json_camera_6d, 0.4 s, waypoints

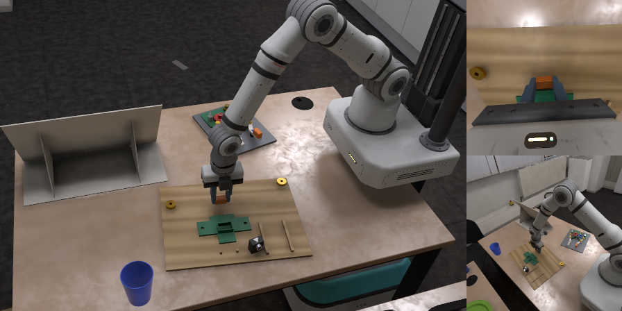R -37 124 1392, -6 74 67, 97 -11 21, 31. Base. Camera 1076, 6 -74 -67
{"arm": {"position": [-0.037, 0.124, 1.392], "rotation": [-0.228, -0.665, 0.711, 0.972, -0.106, 0.211], "gripper": 0.031}, "base": [0.000, 0.000, 0.000]}

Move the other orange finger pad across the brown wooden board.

{"arm": {"position": [-0.015, 0.046, 1.450], "rotation": [0.188, -0.654, 0.733, 0.980, 0.172, -0.097], "gripper": 0.000}, "base": [0.000, 0.000, 0.000]}
